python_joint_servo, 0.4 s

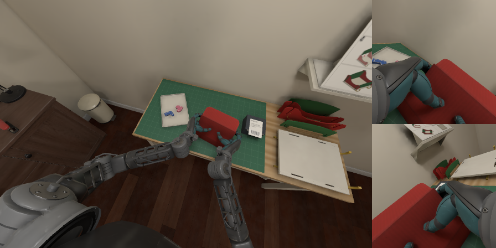R joints 0 12 -39 110 -45 -58 132, 539 -50 155, 74 51 -44, 56 -83 0, 72, tips 15 3 124, 24 91 125, 6 90 125, -10 40 66. L joints 8 28 -45 113 -33 -54 138, 545 74 156, 66 -61 -44, -68 -74 0, 72, tips 15 -3 124, 24 -91 125, 7 -90 125, -10 -40 66. Torso joints 427. Base. Camera 215 29 771, 39 20 -90, 46 -89 0
right.servo_j([0.006, 0.202, -0.679, 1.924, -0.786, -1.005, 2.297])
right.gripper.move(0.072)
right.move_thumb(0.015, 0.003, 0.124)
right.move_index(0.024, 0.091, 0.125)
right.move_middle(0.006, 0.090, 0.125)
right.move_ring(-0.010, 0.040, 0.066)
left.servo_j([0.145, 0.491, -0.793, 1.969, -0.575, -0.947, 2.409])
left.gripper.move(0.072)
left.move_thumb(0.015, -0.003, 0.124)
left.move_index(0.024, -0.091, 0.125)
left.move_middle(0.007, -0.090, 0.125)
left.move_ring(-0.010, -0.040, 0.066)
torso.move(0.427)
base.move(0.000, 0.000, 0.000)

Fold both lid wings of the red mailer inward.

right.servo_j([0.065, 0.207, -0.632, 1.882, -0.552, -1.036, 2.178])
right.gripper.move(0.070)
right.move_index(0.023, 0.088, 0.125)
right.move_ring(-0.010, 0.041, 0.066)
left.servo_j([0.235, 0.506, -0.799, 1.905, -0.329, -0.964, 2.320])
left.gripper.move(0.070)
left.move_thumb(0.015, -0.004, 0.124)
left.move_index(0.024, -0.088, 0.126)
